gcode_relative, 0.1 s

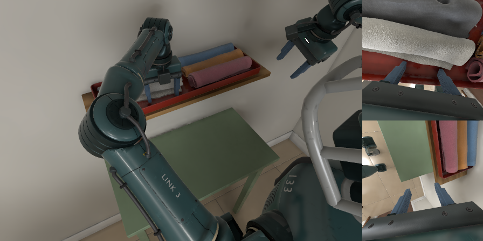R 396 -200 477, 34 -1 -94, 94 1 34, 60. L 542 146 385, 1 0 -100, -12 -99 0, 80. Base. Camera 53 316 836, 60 -29 -75, -44 -90 -1

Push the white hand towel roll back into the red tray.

T2 G91 G1 X0.4 Y0.2 Z-4.1 A-0.2 B0.8 C0.0 S80.0
